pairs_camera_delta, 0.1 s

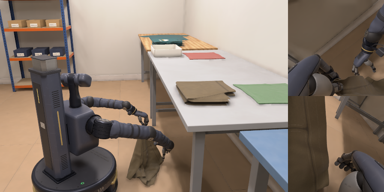R 158 483 2088, -14 87 47, 13 -46 88, 75, tips 15 2 124, 21 92 126, 4 92 125, -13 92 122, -27 92 108. L 8 234 2046, 22 92 34, -97 23 1, 0, tips 16 -38 126, 18 -53 126, 5 -50 127, -13 -47 121, -28 -49 109. Base. Camera 1230, -1 -94 -33

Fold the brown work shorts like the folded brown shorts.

R: position x=-3 y=+4 z=+1 rotation rx=+0.0 ry=+0.1 rz=+0.0 little little_x=+0 little_y=+2 little_z=-1 | L: position x=+0 y=+0 z=+0 thumb thumb_x=+3 thumb_y=-35 thumb_z=-17 index index_x=+2 index_y=+19 index_z=-8 middle middle_x=+0 middle_y=+11 middle_z=-6 | base forward=+0 left=+0 turn_left=+0.0
